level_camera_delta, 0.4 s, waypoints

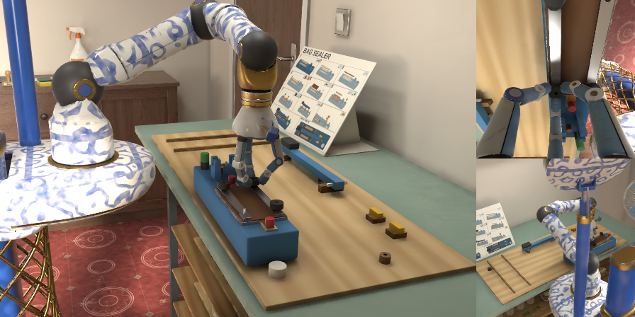R 39 369 969, 0 100 0, -98 0 21, 18, tips 0 -17 146, 15 9 146, -14 8 145. Base. Camera 470, 1 32 95, 100 -2 0

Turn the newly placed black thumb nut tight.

R500499500500506500493t500501500i499500500m501500500 B500500500
